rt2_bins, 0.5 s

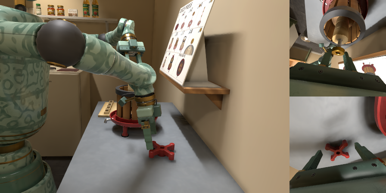R 583 -211 56, 20 -4 -98, 24 97 1, 104. L 531 -3 265, 18 -59 -78, 96 29 0, 37. Base. Camera 485 -851 362, 10 96 -24, 99 -10 4

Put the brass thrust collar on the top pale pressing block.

0 128 128 128 128 128 128 14 128 128 117 128 128 128 193 128 128 128
